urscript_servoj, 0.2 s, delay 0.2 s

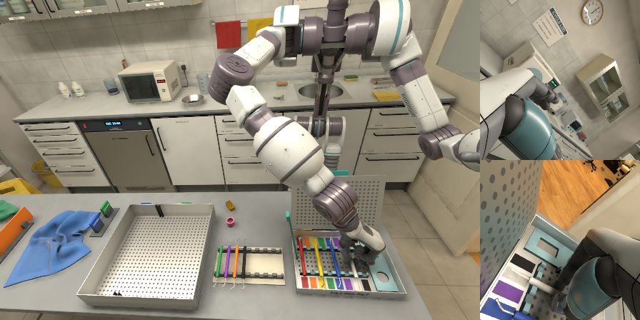R joints 98 17 -121 77 -62 32 129, 715 68 28, 13 -12 -98, -2 99 -13, 0, tips 21 43 153, 25 71 155, 9 55 82. L joints 34 29 0 101 85 -43 43, 760 230 410, 23 -97 1, -97 -23 -12, 119, tips 21 14 152, 30 -130 154, 6 -130 154. Torso joints 561. Base. Camera 1140 -126 703, -77 -22 -60, -22 97 -8
servoj([1.7055, 0.2991, -2.1178, 1.3386, -1.0895, 0.5581, 2.2536]) # right
rq_move(255) # right
set_thumb([0.021, 0.043, 0.153]) # right
set_index([0.025, 0.071, 0.155]) # right
set_middle([0.009, 0.055, 0.082]) # right
servoj([0.5852, 0.4975, 0.0062, 1.7652, 1.4916, -0.7585, 0.7519]) # left
rq_move(0) # left
set_thumb([0.021, 0.014, 0.152]) # left
set_index([0.030, -0.130, 0.154]) # left
set_middle([0.006, -0.130, 0.154]) # left
set_torso([0.561])
set_base([0.000, 0.000, 0.0000])

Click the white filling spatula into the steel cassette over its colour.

rq_move(245) # right
set_thumb([0.021, 0.038, 0.153]) # right
set_index([0.024, 0.075, 0.154]) # right
set_middle([0.009, 0.056, 0.080]) # right
set_thumb([0.021, 0.013, 0.152]) # left
set_base([0.000, 0.000, -0.0003])
